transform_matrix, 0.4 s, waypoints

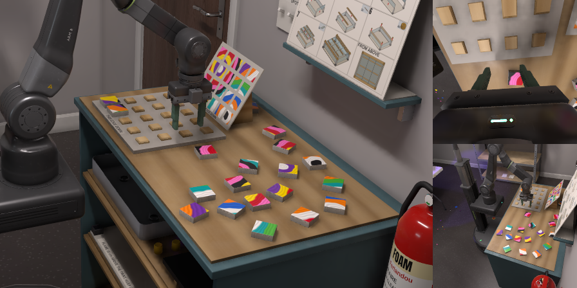R 481 -56 83, 0 1 -100, 100 0 0, 64. Base. Camera -300 -1622 905, 44 78 -45, 89 -45 7
matrix: 0.003 1.000 -0.003 0.481 1.000 -0.003 0.008 -0.056 0.008 -0.003 -1.000 0.083; gripper: 0.064
base: 0.000 0.000 0.000

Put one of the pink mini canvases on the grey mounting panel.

matrix: 0.035 0.999 -0.003 0.509 0.999 -0.035 0.002 -0.118 0.002 -0.003 -1.000 0.063
